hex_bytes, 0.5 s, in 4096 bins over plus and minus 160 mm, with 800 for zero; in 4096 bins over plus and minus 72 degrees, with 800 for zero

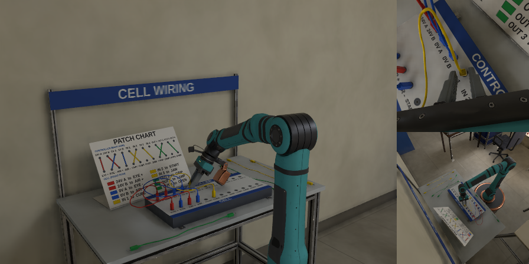R -40 619 1558, -53 84 -14, -25 0 97, 23. Camera 694, 0 24 97, 100 2 0

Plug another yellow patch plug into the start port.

87F8704D18367D779DCAF
